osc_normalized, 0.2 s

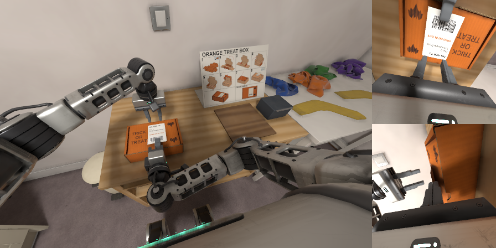R 398 20 91, 98 -4 -21, -21 1 -98, 0. L 496 15 127, 0 0 -100, 5 100 0, 35. Base. Head -15 50. Camera 114 -20 517, 62 -17 -77, -26 -97 0

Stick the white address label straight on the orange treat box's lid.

[0.000, 0.000, 0.000, 0.000, 0.000, 0.000, 1.00, 0.001, 0.000, -0.081, 0.000, 0.000, 0.000, 0.37, 0.000, 0.000, 0.000, 0.000, 0.000]
